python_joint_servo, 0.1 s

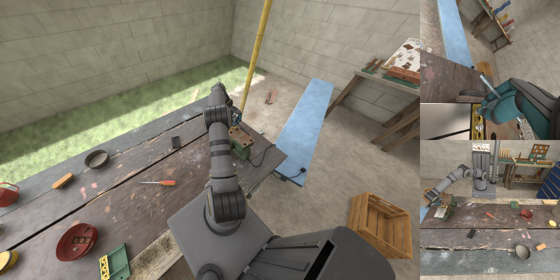R joints 30 56 -14 57 -24 86 99, 382 -378 969, -16 15 -97, -74 -67 2, 3, tips 13 30 104, 20 45 106, 5 46 105. Torso joints 593. Base. Head -38 52. Camera -1 111 1559, 49 -39 -78, -62 -78 0
arm.servo_j([0.529, 0.969, -0.249, 0.995, -0.423, 1.501, 1.721])
arm.gripper.move(0.003)
arm.move_thumb(0.013, 0.030, 0.104)
arm.move_index(0.020, 0.045, 0.106)
arm.move_middle(0.005, 0.046, 0.105)
torso.move(0.593)
base.move(0.000, 0.000, 0.000)
head.move(-0.669, 0.899)

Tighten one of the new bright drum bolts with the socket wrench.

arm.servo_j([0.385, 0.895, -0.328, 1.210, -0.538, 1.362, 1.934])
arm.gripper.move(0.000)
arm.move_thumb(0.014, 0.040, 0.101)
arm.move_index(0.018, 0.039, 0.103)
arm.move_middle(0.005, 0.042, 0.103)
head.move(-0.667, 0.899)
